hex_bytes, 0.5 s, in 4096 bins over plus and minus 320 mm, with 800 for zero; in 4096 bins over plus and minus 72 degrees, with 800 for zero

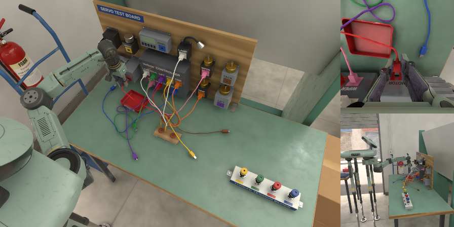R -309 920 838, 5 99 10, -90 0 44, 17. Base. Camera 1008, -5 83 56, 100 6 0

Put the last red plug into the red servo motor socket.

7797FE80C8007F77FFFFE800800800
